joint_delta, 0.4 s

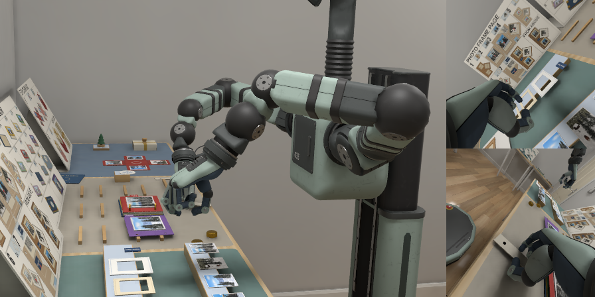R joints 109 66 67 125 47 -19 -102, 370 -169 5, -10 1 -99, 20 98 -1, 8, tips 14 24 90, 15 53 92, 5 37 56, -8 35 50. L joints 154 68 43 120 66 2 -42, 469 330 134, 1 -1 -100, -100 0 -1, 9, tips 15 -24 91, 15 -55 92, 5 -37 62, -8 -34 55. Torso joints 606. Base. Camera 648 1364 469, -22 -96 -19, -97 22 3

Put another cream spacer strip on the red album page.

R530502512505519475520496t500502499i500497499m500500501r500500500 L500500500500500500500499t500500500i500500500m500500500r500500500 B500500500
